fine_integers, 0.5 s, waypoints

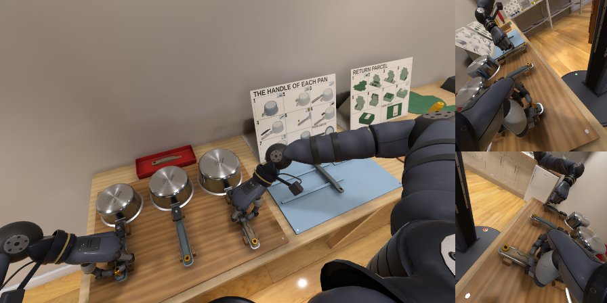R 336 -181 842, -24 7 -97, 1 100 7, 0, tips 18 38 106, 18 57 108, 7 43 74, -10 41 66, -21 39 60. L 343 179 840, -21 -2 -98, 1 100 -3, 5, tips 17 -32 107, 18 -60 108, 7 -45 63, -10 -42 56, -22 -42 50. Base. Head -23 46. Camera 125 -31 1403, 64 -27 -72, -39 -92 0
33613,-18144,84181,-48,-29010,-993,0,1777,3758,10614,1840,5695,10825,652,4337,7394,-976,4061,6587,-2134,3907,5961,34319,17945,84012,-187,-29294,385,486,1734,-3245,10686,1801,-5959,10827,652,-4502,6265,-973,-4246,5565,-2211,-4198,5047,0,0,0,-4003,7986

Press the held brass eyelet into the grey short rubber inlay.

33596,-18151,84181,-44,-29170,-1049,44,1748,3721,10587,1836,5665,10819,646,4353,7348,-981,4060,6600,-2113,3909,5964,34450,18022,83597,-162,-28857,254,0,1752,-4436,9997,2010,-4805,10104,652,-4504,6258,-982,-4263,5552,-2179,-4200,5038,0,2,-9,-4019,7980
